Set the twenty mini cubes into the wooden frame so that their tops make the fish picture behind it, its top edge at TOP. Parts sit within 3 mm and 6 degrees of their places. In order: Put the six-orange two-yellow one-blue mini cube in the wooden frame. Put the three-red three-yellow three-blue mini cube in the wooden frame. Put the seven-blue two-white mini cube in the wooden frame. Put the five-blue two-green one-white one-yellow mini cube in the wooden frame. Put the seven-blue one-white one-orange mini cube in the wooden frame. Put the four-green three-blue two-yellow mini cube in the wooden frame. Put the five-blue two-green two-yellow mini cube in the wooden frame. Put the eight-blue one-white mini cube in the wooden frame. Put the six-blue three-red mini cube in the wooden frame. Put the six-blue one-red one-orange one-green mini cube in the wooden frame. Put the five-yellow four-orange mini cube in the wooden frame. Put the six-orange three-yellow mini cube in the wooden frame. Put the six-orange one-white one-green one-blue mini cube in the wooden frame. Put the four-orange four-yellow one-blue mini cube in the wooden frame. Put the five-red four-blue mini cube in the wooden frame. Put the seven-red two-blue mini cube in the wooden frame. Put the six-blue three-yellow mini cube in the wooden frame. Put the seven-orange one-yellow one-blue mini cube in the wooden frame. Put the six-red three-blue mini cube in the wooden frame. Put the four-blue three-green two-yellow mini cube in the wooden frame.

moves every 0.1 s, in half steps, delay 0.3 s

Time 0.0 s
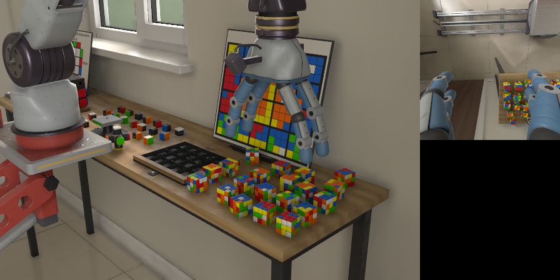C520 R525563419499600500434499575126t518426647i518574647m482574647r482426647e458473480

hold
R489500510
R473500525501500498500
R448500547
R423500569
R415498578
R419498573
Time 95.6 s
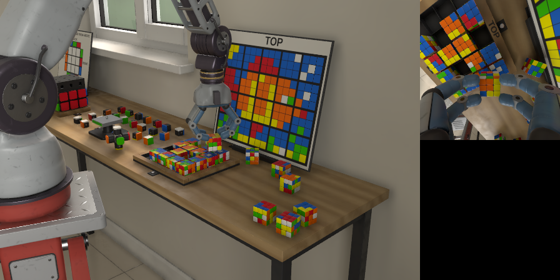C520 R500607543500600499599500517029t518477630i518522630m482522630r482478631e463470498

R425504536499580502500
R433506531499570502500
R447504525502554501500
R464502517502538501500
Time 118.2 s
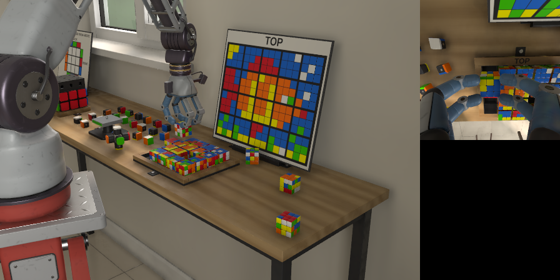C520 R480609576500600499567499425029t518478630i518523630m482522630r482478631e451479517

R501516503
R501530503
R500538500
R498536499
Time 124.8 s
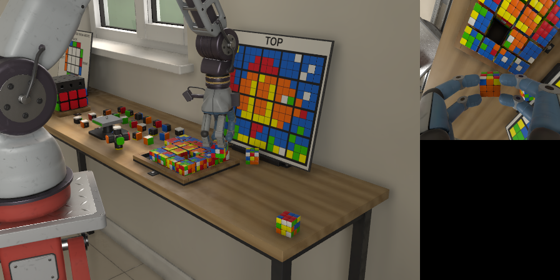C520 R505607530500600499529500596029t519478630i518522630m482522630r482478630e466467492

R448506529500422500500
R459506523500440500500
R471504516502460501500
R486502507502480501500
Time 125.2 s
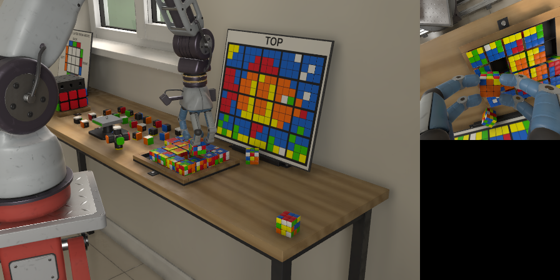C520 R490608539500600499454501589029t519478630i518522630m482522630r482478630e458466497

hold
R500500500
hold
hold
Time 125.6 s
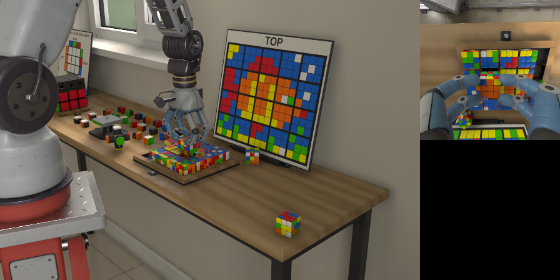C520 R485609542500600500433500574029t519478630i518522630m482522630r482478630e455466500

R500506500
R500516500
R500530500
R500538500
R500536500
R500528500i500494497m500495498r500506497
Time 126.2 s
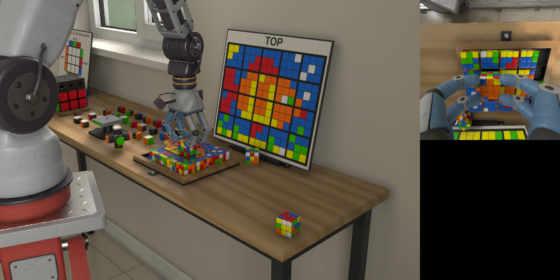C520 R485610542500600500433500575029t519478630i518522630m482522630r482478630e456467501

R500518500t500501499i500498499m500498499r500502499
R500508500t500499500i500501500m500501500r500499500
R500502500
R500502500t500498500i500502500m500502500r500499500
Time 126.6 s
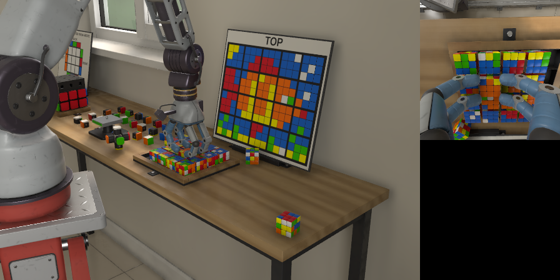C520 R485618542500600500433500575029t519478630i518522630m482522630r482478630e459472505

Rt500498500i500502500m500502500r500497500
Ri500502500
R500498500
R500490500i500502500r500498500
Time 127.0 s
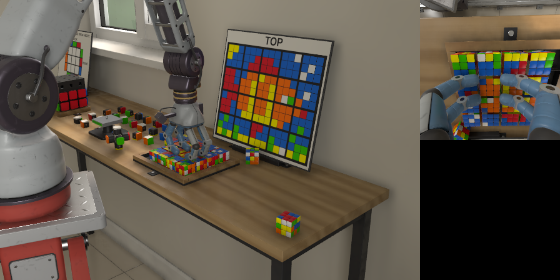C520 R485619542500600500433500575031t519477630i518523630m482523630r482477630e459472505

R502482496i500501500
R513478480498498499500m500501500r500500501
R526478461
R541484437500496500500r500501500
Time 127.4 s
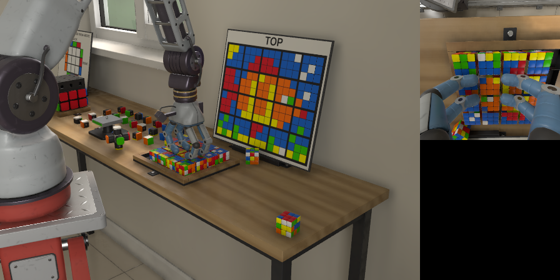C520 R485618542500600500433500575034t519475630i518525630m482525630r482475630e459472505

R555490417500494500500t500500501
R562494405500494500500
R566494402500496500500
R567496399498496499500
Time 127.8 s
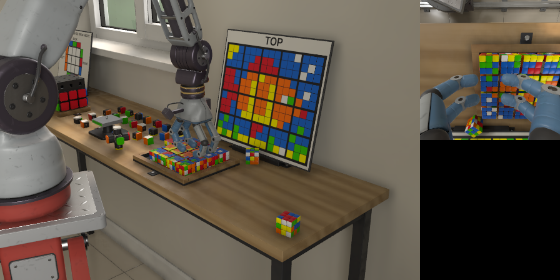C520 R490614534500600500432500573035t519475630i518526630m482525630r482474631e461468498

R566498398498494499500
R566500398498494499500
R567500399498494499500
R567504399498494499500
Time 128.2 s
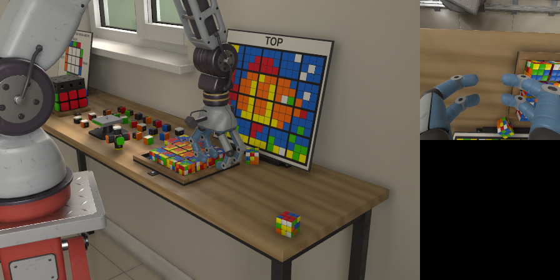C520 R506612510500600500429500570035t519475631i518526630m482526630r482475631e469466486

R567504401498494499500
R567506401498494499500
R567508401498494499500
R560508406498494499500
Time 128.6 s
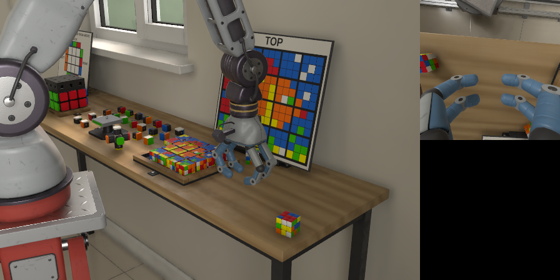C520 R520613489499600500426499567035t519475631i518526630m482526630r482475631e478466473

R552508418
R540506439498498499500
R527506459500498500500
R513502480
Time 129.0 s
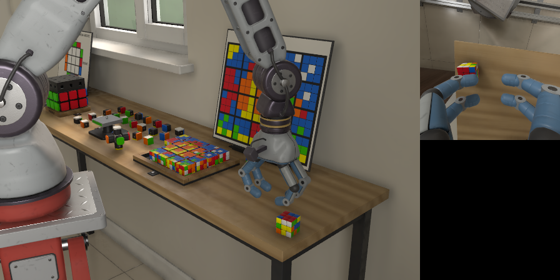C520 R533614468499600500423500564035t519475631i518526630m482526630r482475631e486469460

R506500492
hold
hold
R499516502
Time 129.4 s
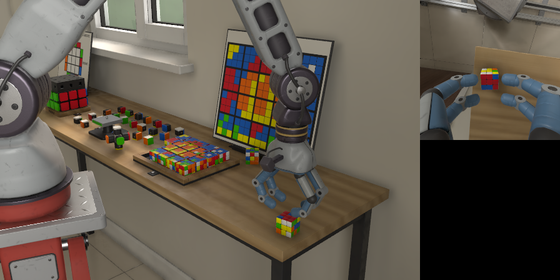C520 R538615461499600500422499563035t519475631i518526630m482526630r482475631e490472454

R499530502
R500528500
R500516500t500501500i500499500m500499500r500502500
R500508500t500505500i500495500m500495500r500505500
R500506500
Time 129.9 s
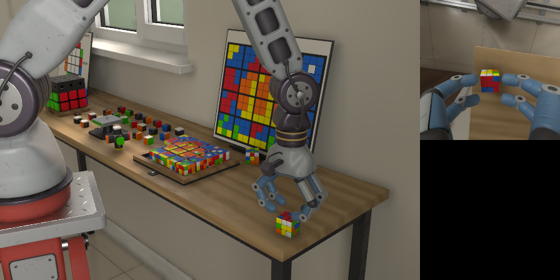C520 R538619461499600500422499563035t519475631i518526630m482526630r482475631e492474455

Ri500495500m500496500r500504500
R500500500t500499499i500498499m500499499r500502499
R500490500t500501498i500495498m500495498r500505498
R500478500t500503497i500492496m500492496r500508496
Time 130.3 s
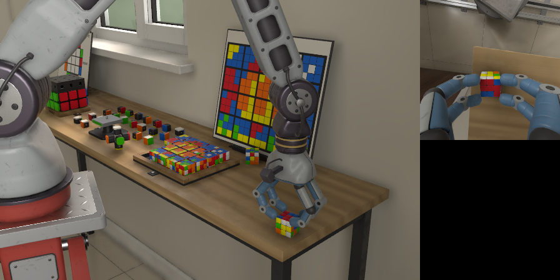C520 R539621461499600500422500563029t519478631i518523630m482523630r482478631e493475455

R500462500t500504498
R498452504
R487454520500508500500
R473464541500518500500r500509496
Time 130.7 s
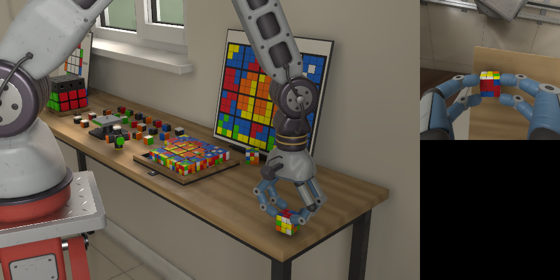C520 R539619461499600500422500563029t519478630i518523630m482522630r482478631e492474455

R454476563500530500500
R442486581500540500500
R433492595500546500500
R431494600500548500500
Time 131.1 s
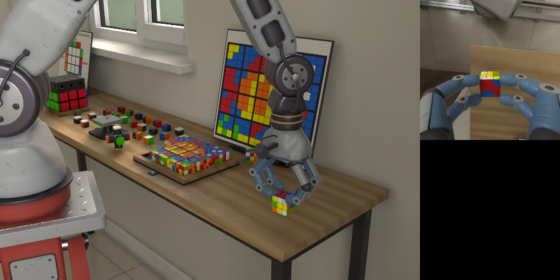C520 R536610465500600500426500568029t519478630i518522630m482522630r482478631e484467457

R428496601502548501500
R428498601502550501500
R428498601502550501500
R430498602502550501500
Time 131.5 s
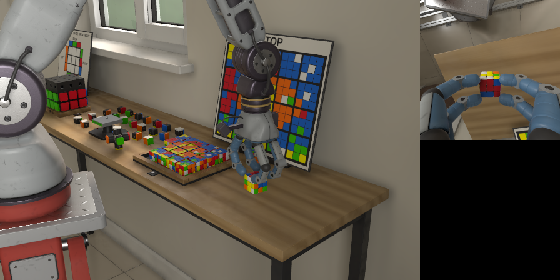C520 R522607484500600499452501587029t519478630i518522630m482522630r482478631e476463467

R428498601502550501500
R428500601502548501500
R428502601502548501500
R430502602503550503500
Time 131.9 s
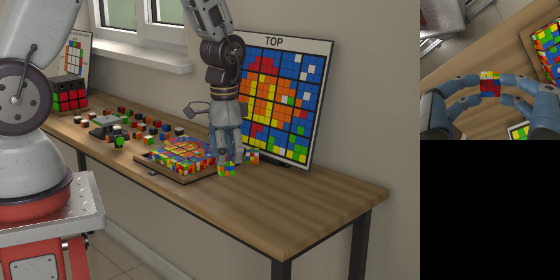C520 R507607506501600499486501599029t519478630i518522630m482522630r482478631e467462480

R430502602504550502500
R428504601502550501500
R428504601502548501500
R431506600501548503500
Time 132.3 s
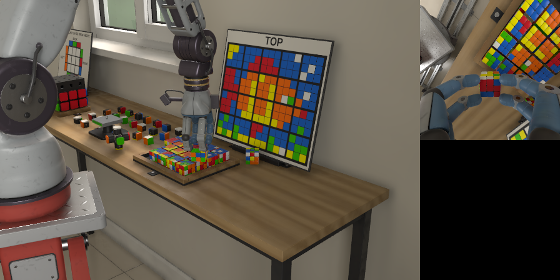C520 R491607527500600499522501597029t519478630i518522630m482522630r482478631e458463492

R436504594502546501500
R443506582502540501500
R455504561502530501500
R470504542502520501500
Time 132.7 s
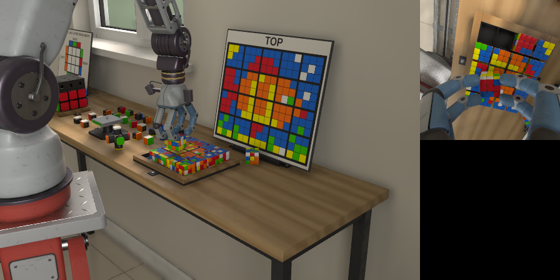C520 R476608549500600499555501583029t519478630i518522630m482522630r482478631e450466503

R486500522502510501500
R497500507
hold
hold
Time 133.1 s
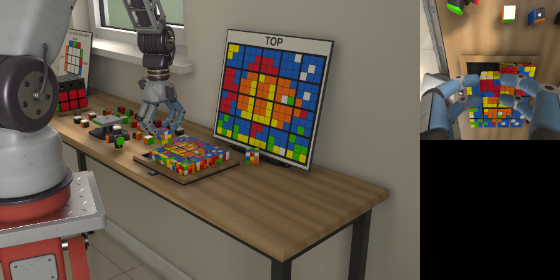C520 R466609563500600499573500568029t519478630i518522630m482522630r482478631e444470511

R498508499
R498516499
R498530499
R500538500
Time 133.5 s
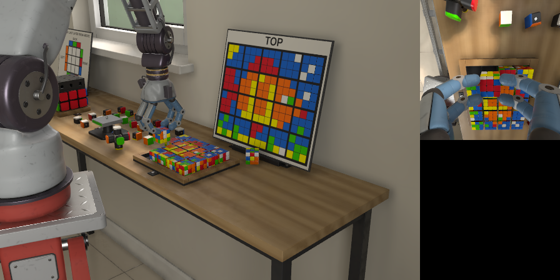C520 R466609564500600500574500567029t519478630i518522630m482522630r482478631e444470511

R499536502
R500528500t500502499i500494497m500494497r500507496
R500518500t500501500i500498499m500498499r500503499
R500510500t500499500i500501500m500501500r500499500
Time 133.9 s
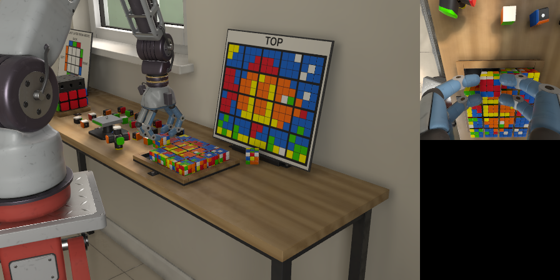C520 R465614563500600500574500567029t519478630i518522630m482522630r482478631e445473514

hold
Rt500498500i500502500m500502500
Rr500498500
Rt500498500i500502500r500497500
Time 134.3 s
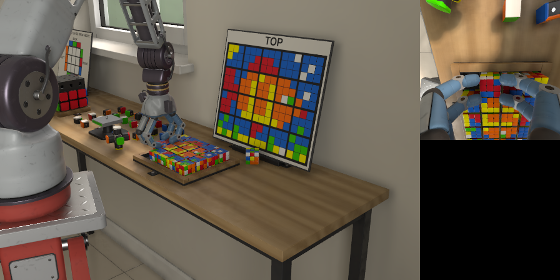C520 R465619564500600500574500567029t519477630i518523630m482523630r482478631e446476517

Ri500501500m500501500
R500492500
R503482499500498500500t500499500i500501500m500501500
R520474496500486500500t500498500i500502500m500502500r500497500
R542474490498472499500i500502500m500502500
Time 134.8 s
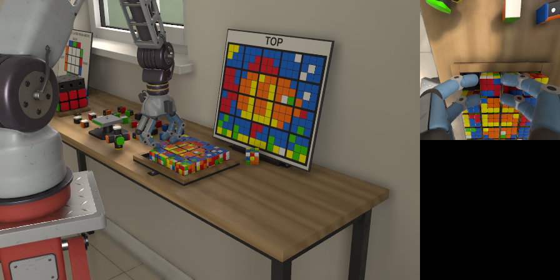C520 R465619564500600500574500567034t519475630i518525630m482524630r482476631e446476517

R567478486498454499500r500498500
R586484484500438500500m500501500
R600488481500430500500
R604492479500426500500
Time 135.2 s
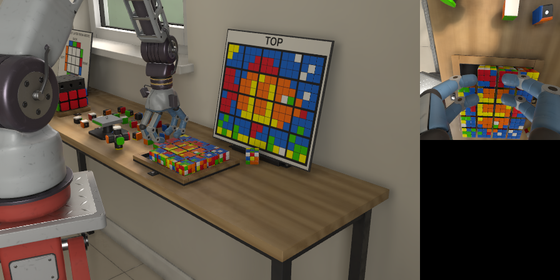C520 R470614563500600499567500575037t519473630i518526630m482526630r482473631e447473513

R606498479500424500500
R606502479500422500500
R606506479499422497500
R606510479501424498500
